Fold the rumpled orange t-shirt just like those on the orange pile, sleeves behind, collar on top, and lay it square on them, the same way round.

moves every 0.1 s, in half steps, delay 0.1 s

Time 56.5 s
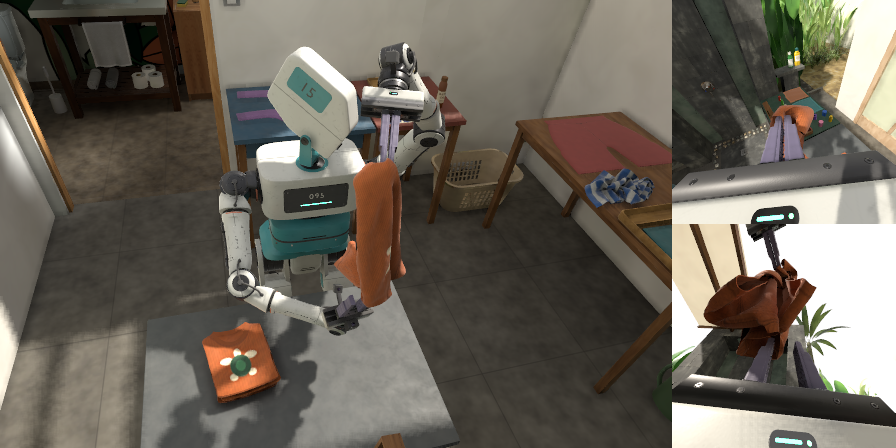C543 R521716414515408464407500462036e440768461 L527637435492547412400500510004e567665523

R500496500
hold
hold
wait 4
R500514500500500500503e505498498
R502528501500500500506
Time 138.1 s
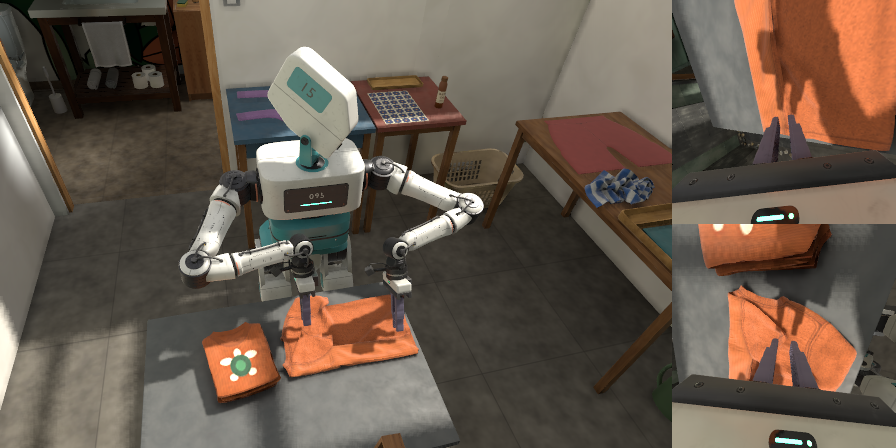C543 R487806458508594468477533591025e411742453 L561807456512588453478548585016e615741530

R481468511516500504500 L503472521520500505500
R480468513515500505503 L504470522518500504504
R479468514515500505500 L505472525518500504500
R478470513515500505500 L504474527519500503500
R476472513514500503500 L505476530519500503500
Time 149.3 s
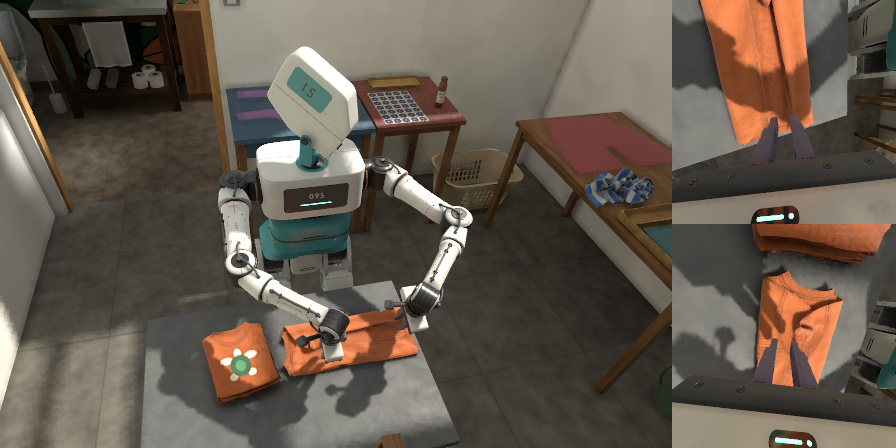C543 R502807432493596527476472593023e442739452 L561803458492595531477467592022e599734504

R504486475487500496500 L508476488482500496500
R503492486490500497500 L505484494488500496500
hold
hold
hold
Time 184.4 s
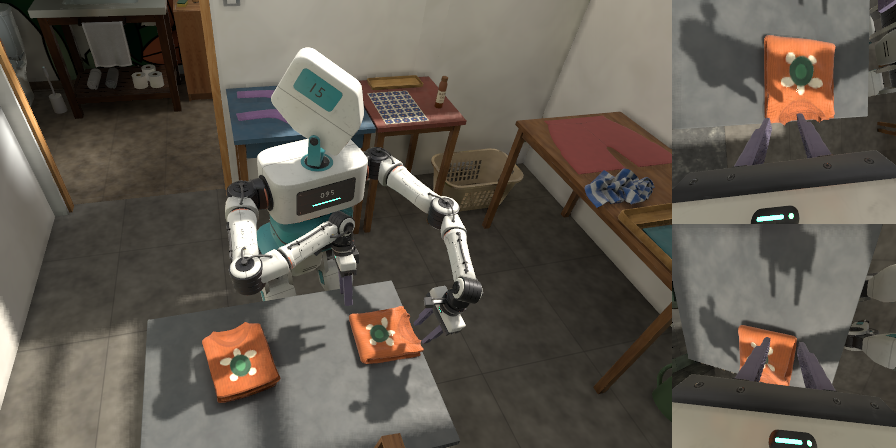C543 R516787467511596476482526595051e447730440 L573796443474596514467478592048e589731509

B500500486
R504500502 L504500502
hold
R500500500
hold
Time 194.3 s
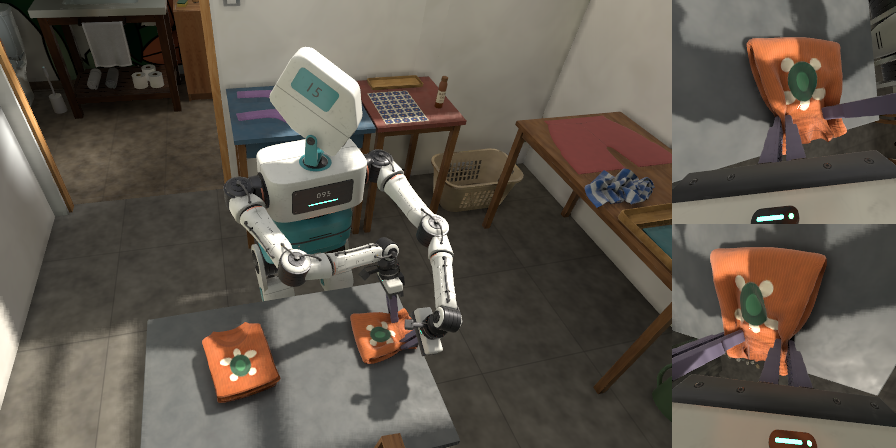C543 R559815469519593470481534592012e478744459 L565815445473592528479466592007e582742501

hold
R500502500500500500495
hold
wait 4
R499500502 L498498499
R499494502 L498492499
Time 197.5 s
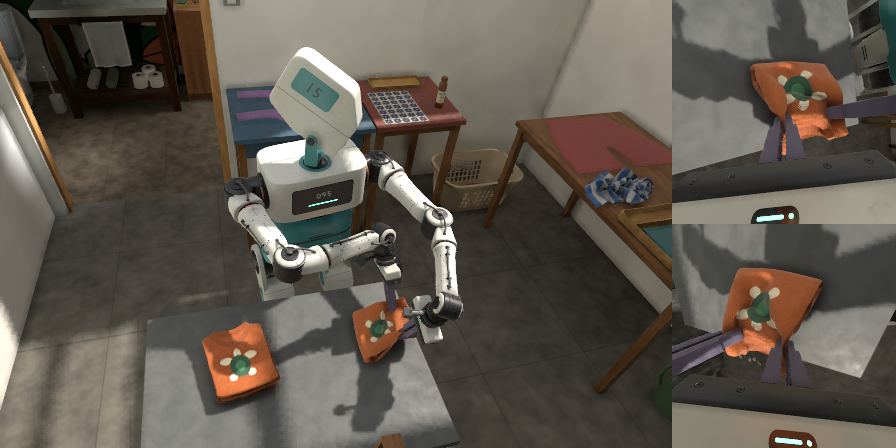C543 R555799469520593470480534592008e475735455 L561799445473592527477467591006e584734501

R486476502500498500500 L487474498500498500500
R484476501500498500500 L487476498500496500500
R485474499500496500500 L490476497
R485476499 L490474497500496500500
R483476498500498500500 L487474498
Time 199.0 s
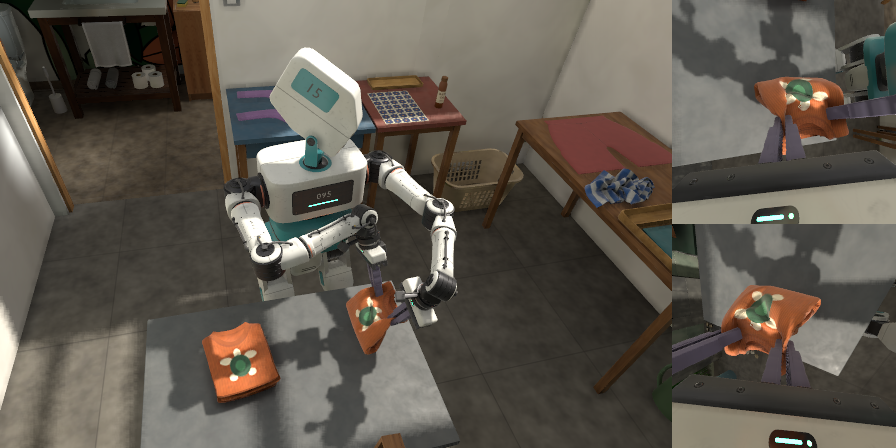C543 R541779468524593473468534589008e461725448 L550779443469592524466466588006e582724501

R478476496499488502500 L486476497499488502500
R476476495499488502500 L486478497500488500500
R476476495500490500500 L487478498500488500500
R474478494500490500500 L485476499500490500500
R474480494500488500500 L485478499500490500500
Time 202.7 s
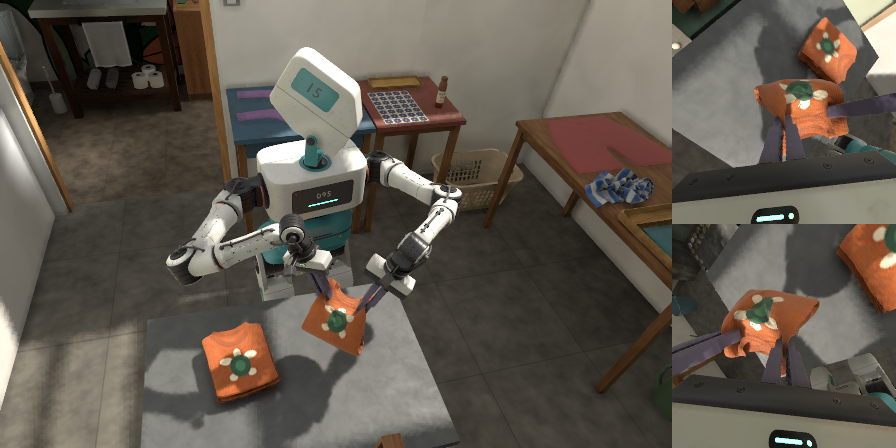C543 R502762449536593496416534542008e409729445 L526761438461592496415466540006e587716506

B500500485
B500500468
R496500500 L498500499 B500500452
L496500498 B500500444
B500500444
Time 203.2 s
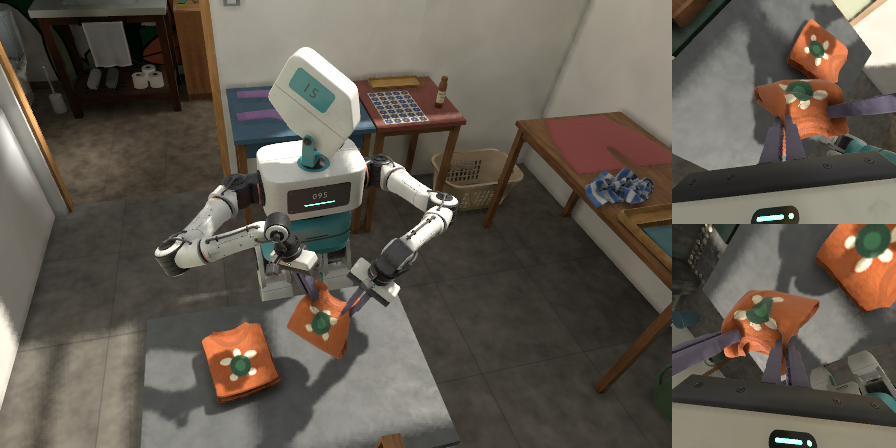C543 R490762448535593492421534552008e400729452 L513761434461592500420466549006e582716496

B500500451
B500500465
L503498499 B500500484
L504498500
hold
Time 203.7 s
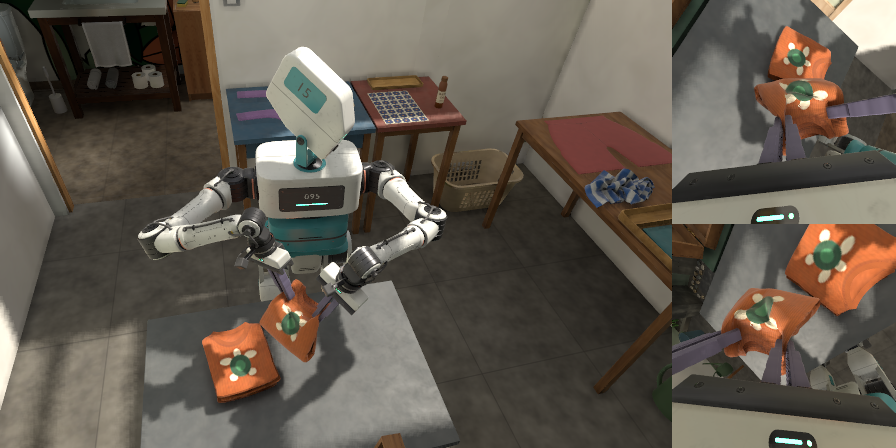C543 R475762448534593487429535561008e384730466 L496761431462592505427466559006e572716481

L503500499
hold
hold
hold
R500500500 L500500500500500500500
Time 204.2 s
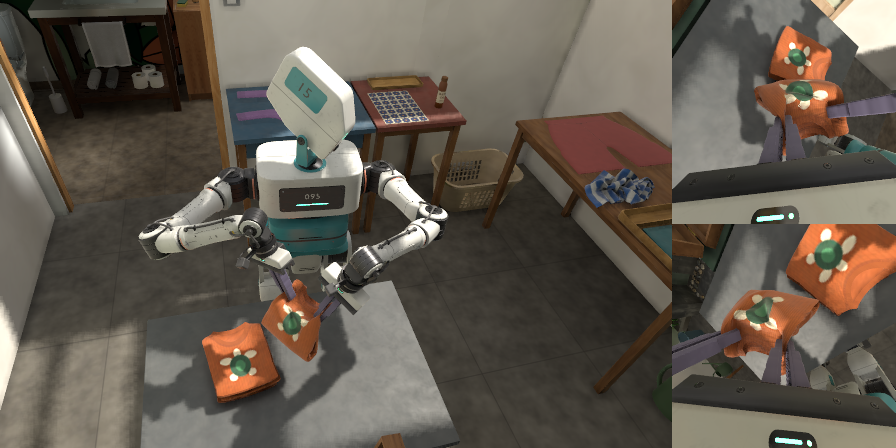C543 R476762448534593488429534561008e385730466 L497761431461592505427466559006e572716482

hold
hold
hold
hold
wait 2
R487500491500494500500 L493500496500492500500
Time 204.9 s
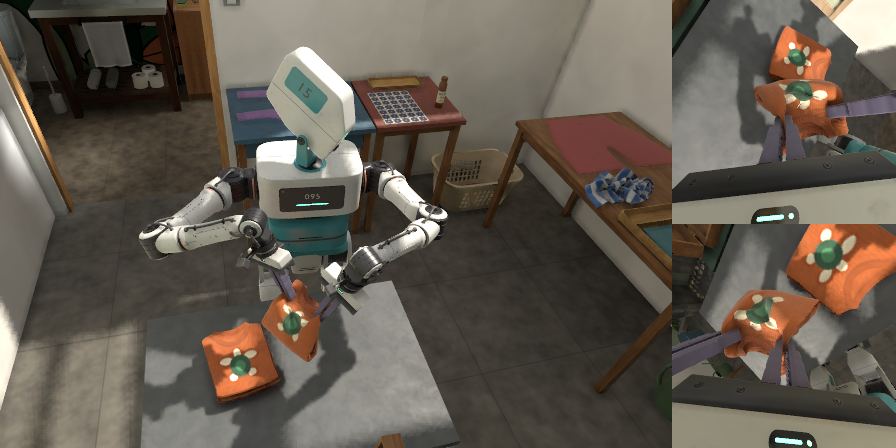C543 R476762448534593488429534561008e385730466 L497761431461592505427466559006e572716482

R473500482500486500500 L483500494500486500500
R467500477500484500500 L477500493500484500500
R467500477500484500500 L478500491498482499500
R469500478499484502500 L482500491498482499500
R470500479499484502500 L481498493500482500500
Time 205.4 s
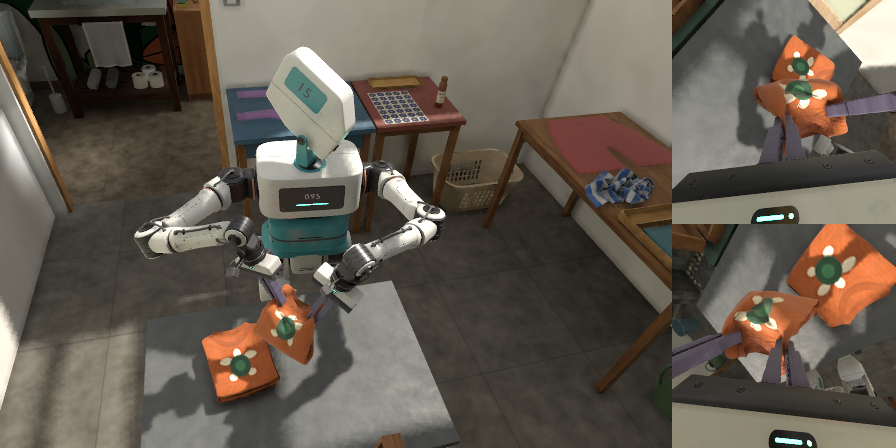C543 R469762442536593492422534552008e381731469 L492761429461592500420466549006e571715481

R470500479500484500500 L481500493500482500500
R470500479500484500500 L479500492500482500500
R472500479499484502500 L479500492500482500500
R472500479499484502500 L479500492500482500500
R472500479500484500500 L481500493500484500500
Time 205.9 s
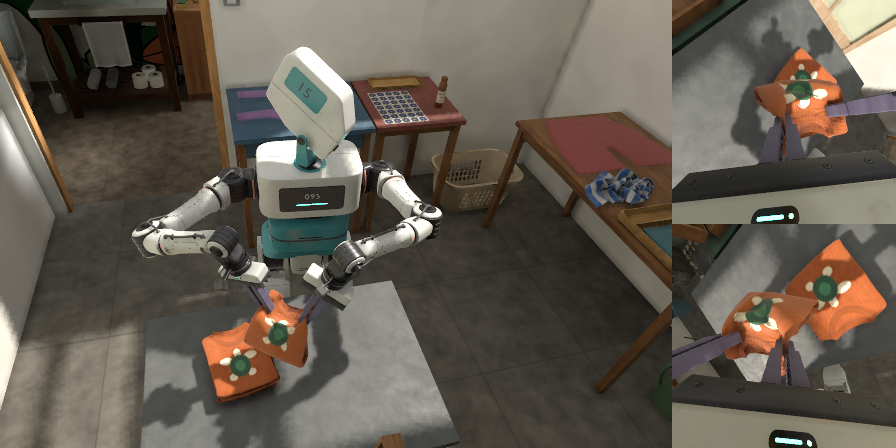C543 R461762436536593498415534539008e378733471 L486761427461592494413466535006e568714480

R472502479500484500500 L479500492498484499500
R472502479499484502500 L481502493499482497500
R471500481499484502500 L481502493501482498500e484482501
R473500482499484502500 L479500492500482500500e484482501
R474502480499484502500 L481500493500482500500e487490500
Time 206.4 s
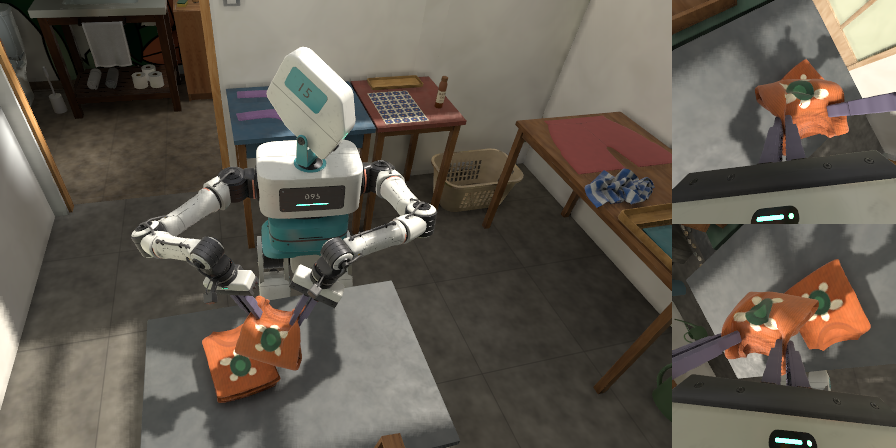C543 R454762431536593503410534526008e377733471 L480762425463592487408466520006e563711480

R477502479499484502500 L481502493500482500500e485492499
R477500479500486500500 L481502493500482500500e483492498
R476502481499488502500 L481502493500484500500e481494497
R476502481499488502500 L480502495499484497500e479494498
R476502481499486502500 L480502495499484497500e479494498
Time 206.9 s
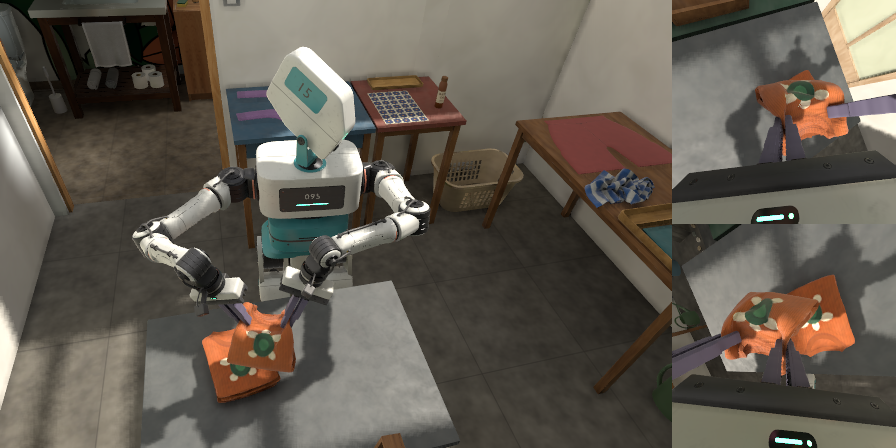C543 R447763425535593508407534514008e379733470 L474762423465592482406466506006e559709479

R476504481498486499500 L480504495500484500500e479492498
R476504481499488502500 L480504495500484500500e479494498
R476504481499488502500 L479504496500484500500e477496497
R479504480499488502500 L481504497501482498500e475490501
R478506482499486502500e506486496 L481506497501484498500e475492501
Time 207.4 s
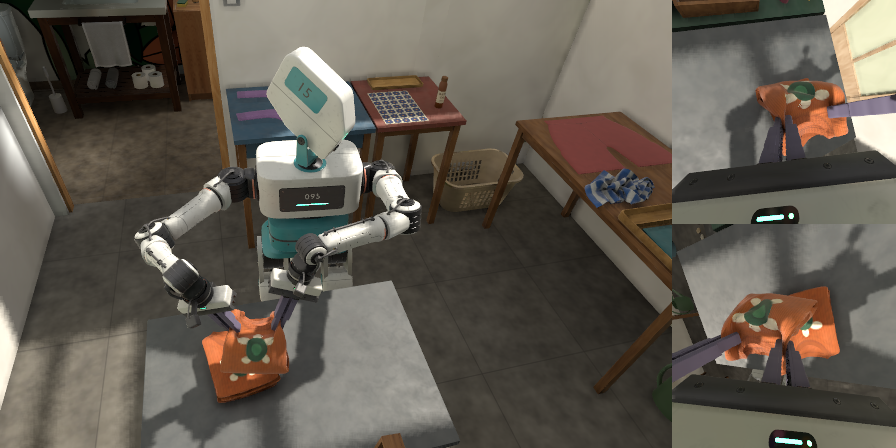C543 R441764420534593513406534502008e381732469 L468763422469592477406466492006e553708479

R478504482499486502500e505484498 L479506496500484500500
R479504480498488499500e507486495 L479506496500484500500
R479506480498488499500e507490495 L481506497501484498500
R480506481499488502500 L480506499501484498500
R479508483499488502500 L480506499500482500500
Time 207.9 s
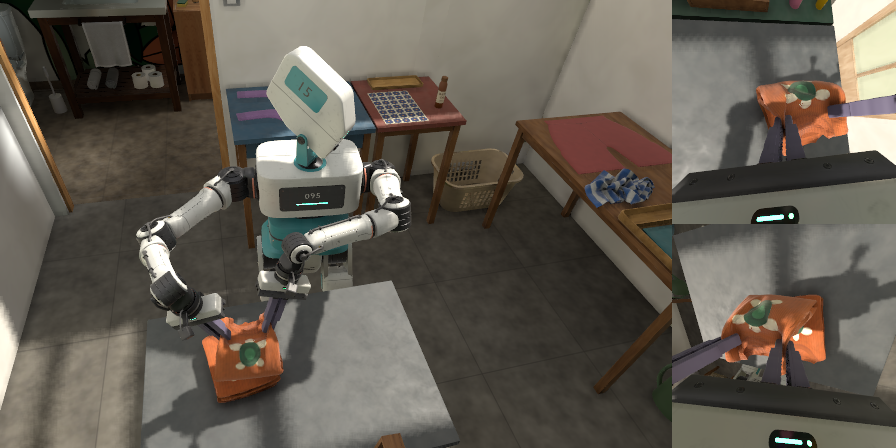C543 R435765415533593517407535491008e383729467 L462765421472592473408466478006e545706478

R479508483499486502500 L481508497500482500500
R480506481497486501500 L479508498501484498500
R484504483499488502500 L480506499501486498500
R489502490 L489502499498490499500
hold
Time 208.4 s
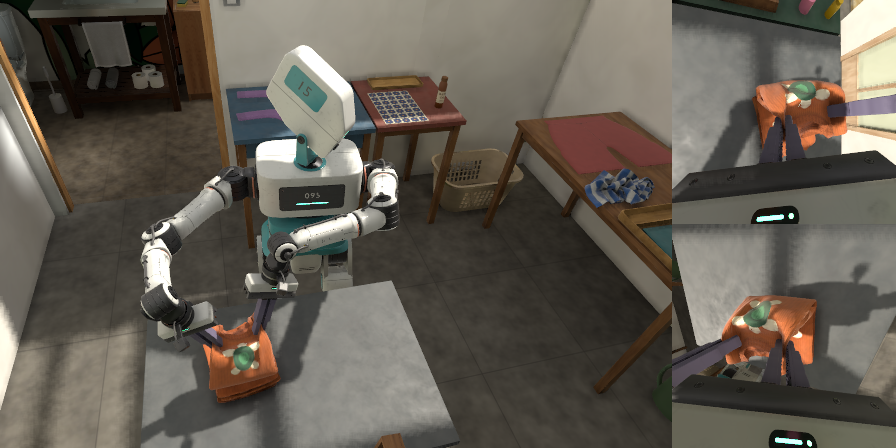C543 R431767410530593521408534480008e388728464 L456767421476592469413466465006e537705479

R498500499
hold
hold
hold
hold
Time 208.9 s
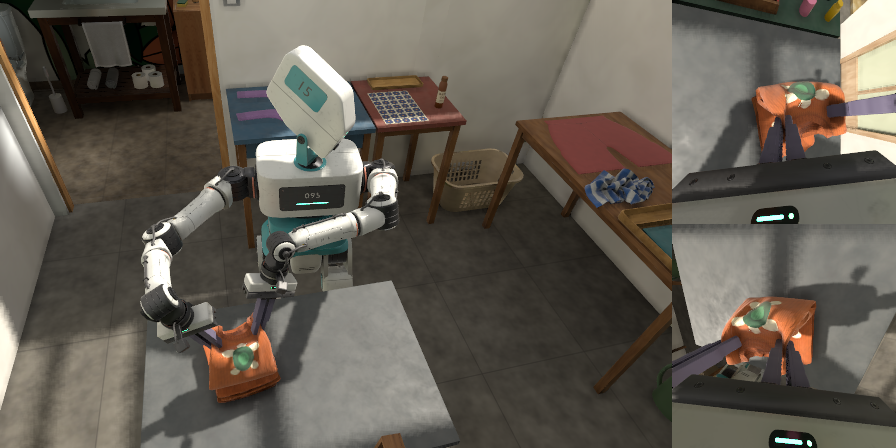C543 R431767410530593520408534480008e388728464 L455767421477592468413466465006e537705479

hold
L504502502
R500510500 L505512503
R504520502 L505520503
R504524502498498499500 L505524503503498499500
R503522504 L507524504
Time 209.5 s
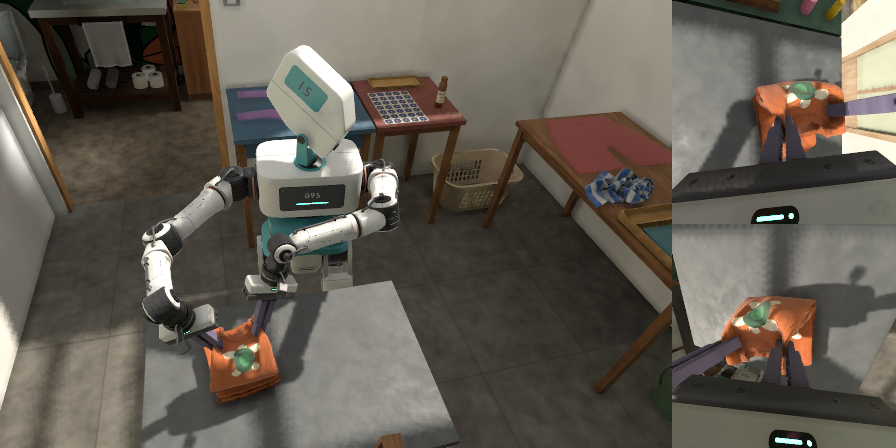C543 R431770410530593520408534480008e388729464 L456769421477592468413466465006e537706479

R500520504 L506522505
R501518503 L504520506
R500518504 L502520505
R499518506 L502520505
R500516504 L503518508
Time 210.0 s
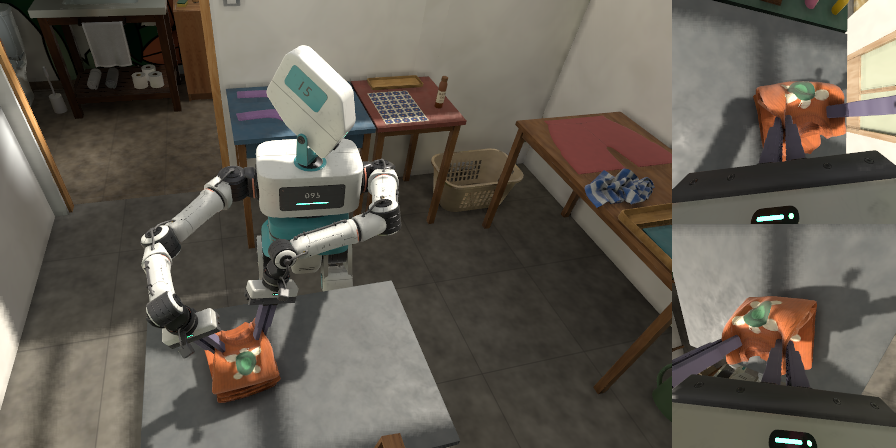C543 R432775412530593520408534479008e386732466 L456775422477592468413466464006e538708478

R500514504 L502516510
R499514506 L500514509
R496512509 L500514509
R495510511 L496512512
R494508513 L496510513
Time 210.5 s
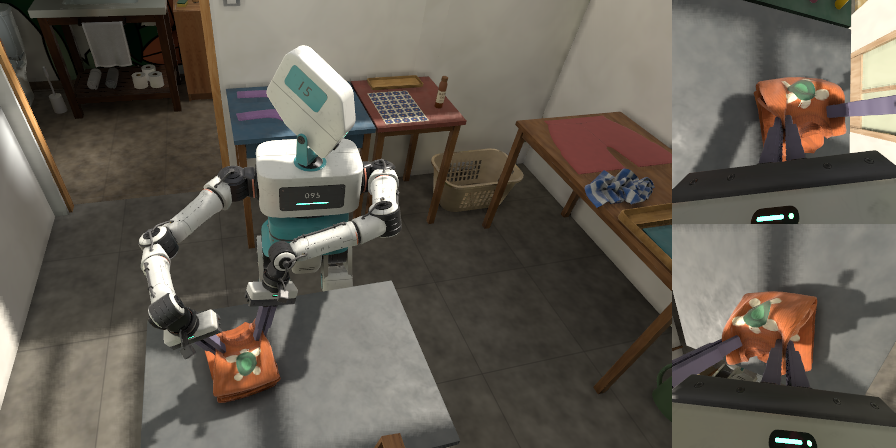C543 R431779414530593520408534479008e383735467 L456779424477592468413466464006e539710477

R493508514 L494510517
R492508516 L493510519
R492508516 L494510517e492490503
R490508515 L495510515e492490503
R490510515 L494508517e496500500
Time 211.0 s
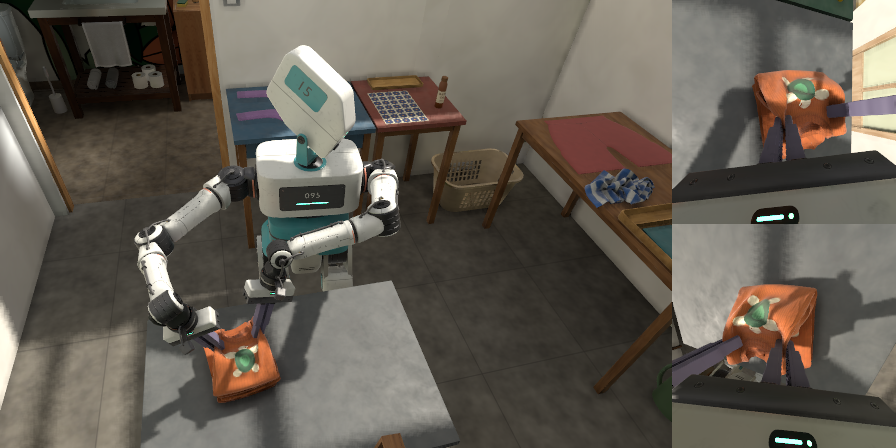C543 R429781417530593520408534479008e379737470 L453781428477592468413466464006e538709477

R493510514 L495510515e496502500
R494508513 L496510513e494502499
R494508513 L496510513
R494510513500498500500 L496510512
R495510511 L496512512
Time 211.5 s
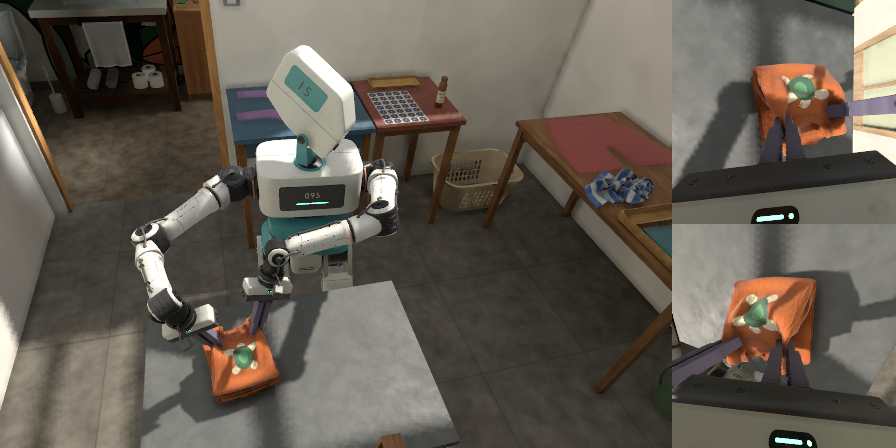C543 R427784421530593520408534479008e375738473 L451784432477592469413466464006e537709478

R495510511 L495512511
R495510511 L496512509
R493510510 L497512510
R495510511 L497512510
R496510509 L497510510
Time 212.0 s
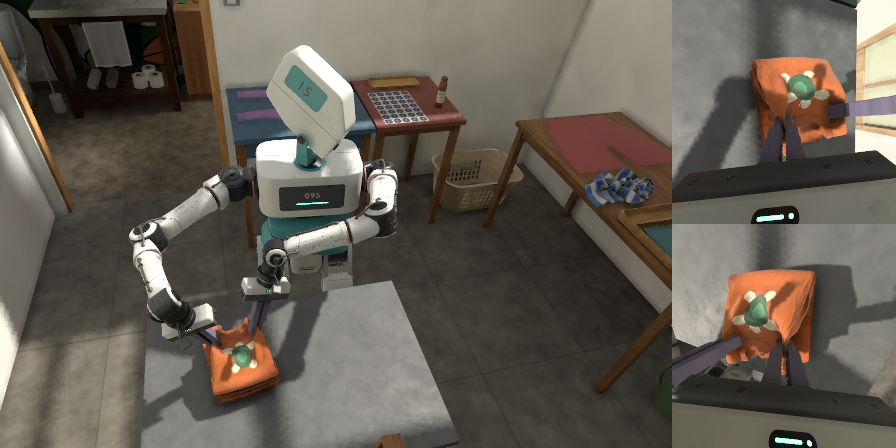C543 R425787424530593521409534478008e373739476 L450787434477592469413466464006e536710477

R496510509 L497510510
R497506505 L497506505501500498500
R499502502
L502500501
hold
hold
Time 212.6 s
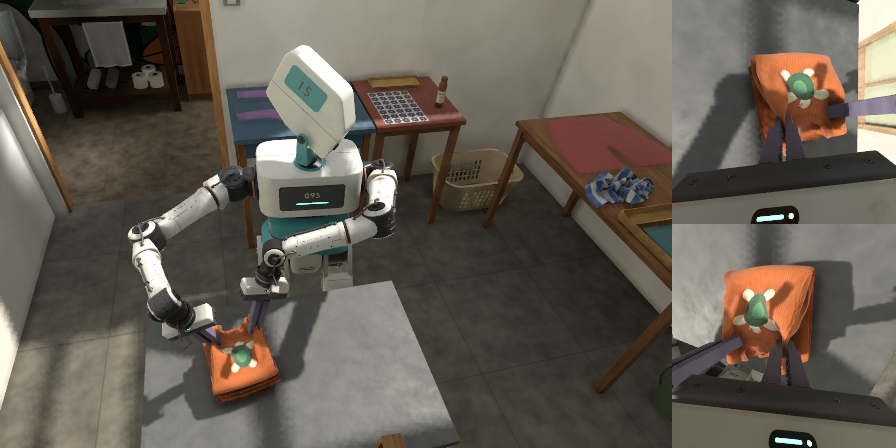C543 R425789425530593521409534478008e371740477 L449789436477592469413467465006e535711477

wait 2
R498500504499498502500 L500500504500498500500
R499500506 L500500509500496500500
R499500506500498500500 L499500511500496500500
R500500504 L499500511500496500500
R498500504500498500500 L498500508500496500500
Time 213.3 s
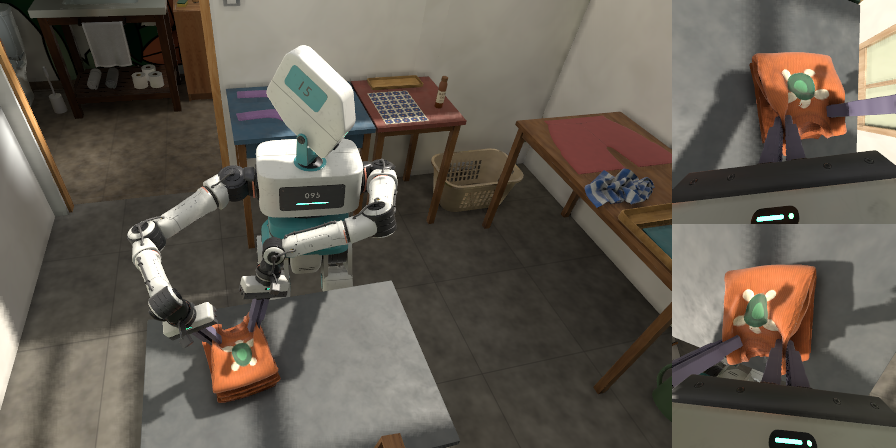C543 R425789426530593521409534478008e371740478 L449789437477592468414466463006e535711477

R497500505 L498502508501496498500
R497502505 L500502509501496498500
R498502504 L501502507
R498504504500498500500 L500504504
R496506503 L499504502
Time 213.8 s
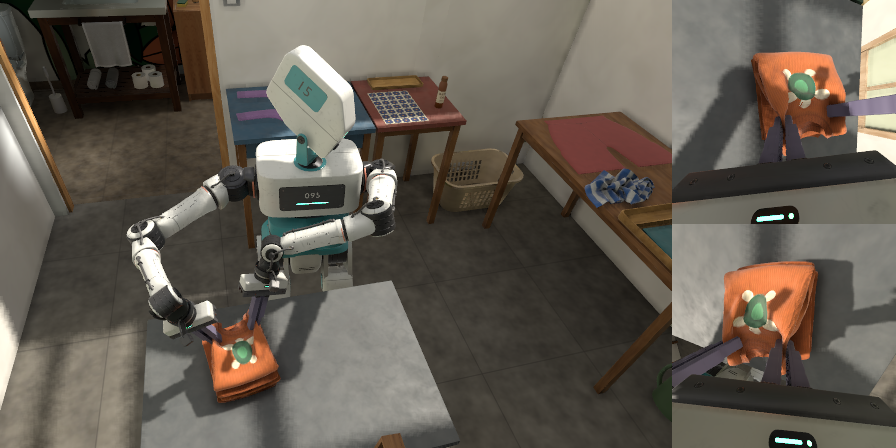C543 R425789428530593521409534477008e370740479 L449789439479592468414466461006e534710478

R496508503 L499508502
R497508501 L499510502
R497510501 L498512504
R497512501 L499512502500500500500
R496512503 L499512502
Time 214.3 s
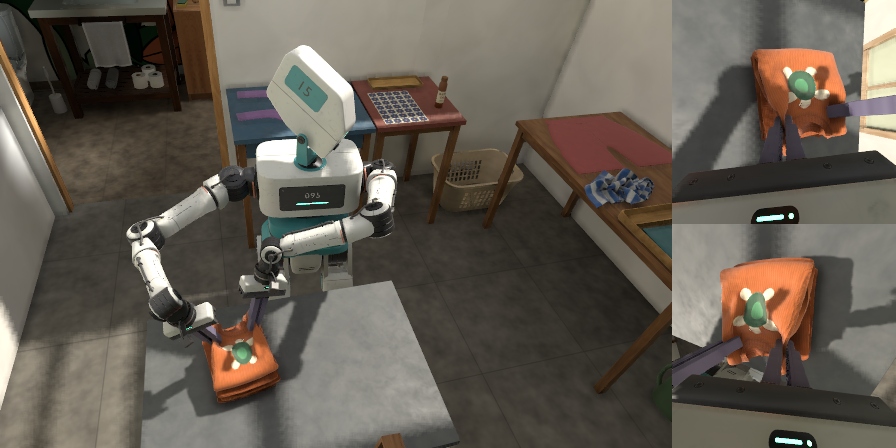C543 R424792428530593521409534477008e369741479 L448792440478592468414466461006e534711477

R495510502 L500510500500502500500
R496510500 L497510501e496502500
R497510501 L498510499e497500501
R497510501 L500510500501502498500e496502500
R497508501 L500510500
